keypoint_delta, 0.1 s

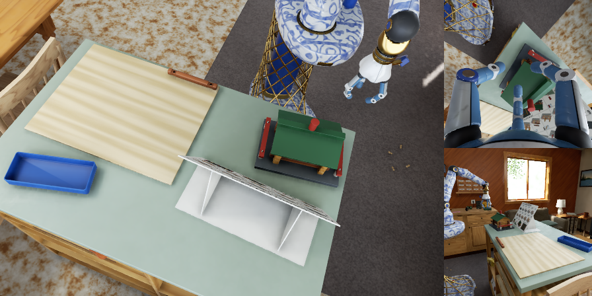R 483 798 682, 0 100 0, -22 0 -98, 50, tips 0 -33 146, 28 17 146, -29 16 146. Base. Camera 1022, 6 86 50, 100 -7 0

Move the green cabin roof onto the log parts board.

R498501499502499504500499496i500500500m500501500 B518477500
